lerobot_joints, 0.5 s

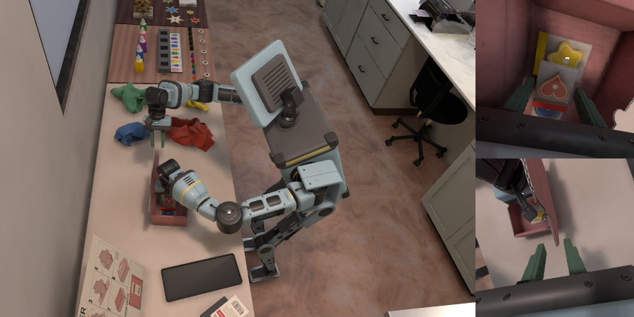R joints 110 25 -57 74 88 -99 -29, 609 -120 212, 4 38 -93, 97 -22 -5, 30. L joints 107 12 -82 71 78 -91 -43, 581 48 34, 0 0 -100, -98 19 0, 65. Torso joints 392. Base. Camera 673 952 1382, -25 -61 -75, -97 23 13
{"right_j1.pos": 110.3, "right_j2.pos": 25.0, "right_j3.pos": -57.1, "right_j4.pos": 74.2, "right_j5.pos": 88.5, "right_j6.pos": -98.6, "right_j7.pos": -28.8, "right_grip.pos": 27, "left_j1.pos": 106.6, "left_j2.pos": 11.9, "left_j3.pos": -82.3, "left_j4.pos": 70.7, "left_j5.pos": 77.7, "left_j6.pos": -91.4, "left_j7.pos": -42.8, "left_grip.pos": 59, "t1.pos": 391.8, "forward.pos": 0.0, "left.pos": 0.0, "turn_left.pos": 0.0}

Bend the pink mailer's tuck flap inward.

{"right_j1.pos": 110.3, "right_j2.pos": 25.0, "right_j3.pos": -57.1, "right_j4.pos": 74.2, "right_j5.pos": 88.5, "right_j6.pos": -98.6, "right_j7.pos": -28.8, "right_grip.pos": 27, "left_j1.pos": 109.1, "left_j2.pos": 13.1, "left_j3.pos": -80.3, "left_j4.pos": 73.2, "left_j5.pos": 79.4, "left_j6.pos": -94.9, "left_j7.pos": -41.9, "left_grip.pos": 65, "t1.pos": 391.8, "forward.pos": 0.0, "left.pos": 0.1, "turn_left.pos": 0.0}
